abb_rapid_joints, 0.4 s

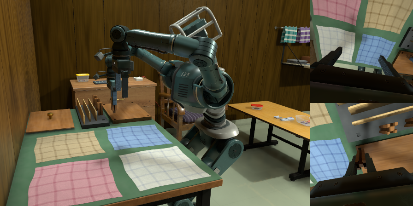R joints 125 23 -117 96 -59 77 -121, 452 -85 113, 0 0 -100, 4 -100 0, 23. L joints 137 38 -120 80 -56 98 -145, 483 251 246, 0 0 -100, 0 -100 0, 110. Torso joints 245. Base. Camera 684 1186 458, -33 -91 -26, -94 33 2
T_ROB_R: MoveAbsJ [124.7,23.4,-117.0,96.1,-59.1,76.8,-120.9], vmax, fine, tool0;
T_ROB_R: g_MoveTo 23.5;
T_ROB_L: MoveAbsJ [137.0,38.0,-120.1,80.1,-55.5,98.3,-145.1], vmax, fine, tool0;
T_ROB_L: g_MoveTo 110.0;
Set_torso [245.0];
Set_base [0.0,0.0,0.0];

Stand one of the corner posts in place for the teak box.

T_ROB_R: MoveAbsJ [129.2,26.1,-117.0,108.6,-58.2,73.7,-113.0], vmax, fine, tool0;
T_ROB_R: g_MoveTo 0.0;
T_ROB_L: MoveAbsJ [136.9,38.1,-120.2,80.2,-55.6,98.2,-145.0], vmax, fine, tool0;
Set_torso [245.9];
Set_base [-0.2,-0.2,0.0];
